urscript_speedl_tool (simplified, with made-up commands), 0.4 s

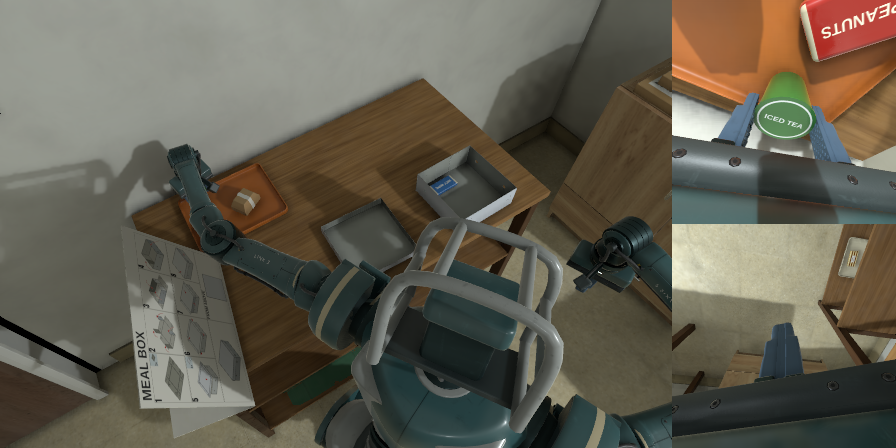R 476 937 424, 0 100 1, -78 0 62, 0. L -499 1035 809, -17 97 18, -70 1 -71, 53. Base. Camera 1075, -6 83 55, 100 8 0

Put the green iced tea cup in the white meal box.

right: speedl(in_tool([0.000, 0.000, 0.000, 0.00, 0.00, 0.00]), a=5)
right: rq_move(255)
left: speedl(in_tool([-0.032, -0.001, -0.129, 0.00, 0.00, 0.00]), a=5)
left: rq_move(155)
set_base([0.000, 0.000, 0.000])
